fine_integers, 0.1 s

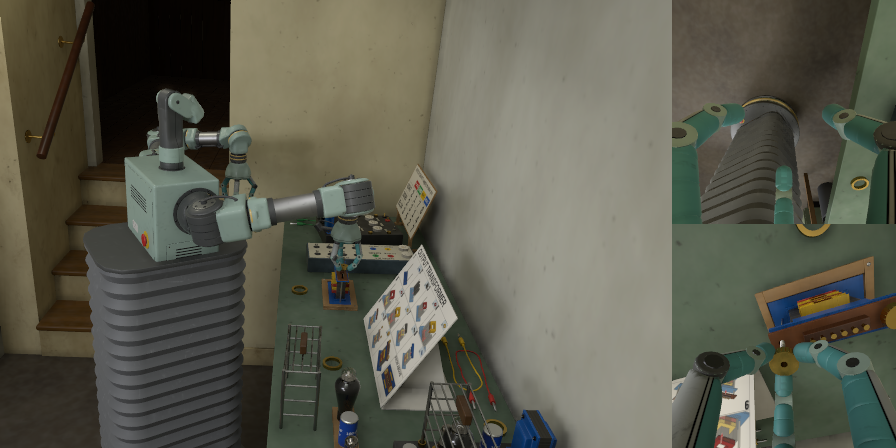R 522 -131 994, 0 1 -100, 97 23 0, 22, tips 0 -18 147, 16 10 146, -18 10 147. L 398 401 1049, 1 0 -100, 100 0 1, 81, tips 0 48 146, 42 -25 146, -42 -24 147. Base. Camera -449 -1477 1779, 53 77 -36, 84 -54 8
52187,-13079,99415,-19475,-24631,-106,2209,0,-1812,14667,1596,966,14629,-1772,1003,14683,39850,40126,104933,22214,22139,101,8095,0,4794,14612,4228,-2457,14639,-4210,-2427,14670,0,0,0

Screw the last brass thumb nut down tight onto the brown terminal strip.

52028,-13084,98993,-19515,-24689,-6,700,0,-896,14272,603,353,14126,-605,296,14060,39851,40118,104937,22215,22137,101,8047,0,4780,14613,4202,-2435,14637,-4182,-2400,14667,0,-5,-2
